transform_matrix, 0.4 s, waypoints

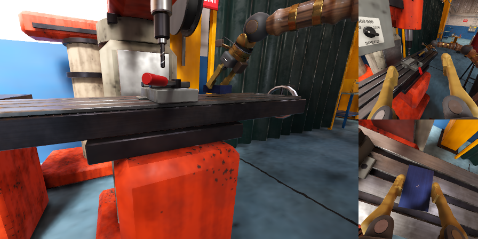R 661 -414 1008, 66 9 -75, 14 -99 0, 59. L 361 112 1260, 57 -82 -7, -77 -56 32, 100. Camera 174 -38 1016, 89 -40 -24, -41 -91 1
right matrix: 0.743 0.135 0.655 0.661 0.100 -0.991 0.091 -0.414 0.661 -0.002 -0.750 1.008; gripper: 0.059
left matrix: 0.305 -0.765 0.567 0.361 0.128 -0.557 -0.820 0.112 0.944 0.323 -0.072 1.260; gripper: 0.100

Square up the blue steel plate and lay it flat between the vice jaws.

right matrix: 0.665 0.447 0.598 0.641 0.331 -0.894 0.301 -0.399 0.670 -0.003 -0.743 1.017; gripper: 0.050
left matrix: 0.303 -0.766 0.567 0.360 0.129 -0.557 -0.821 0.112 0.944 0.322 -0.070 1.260
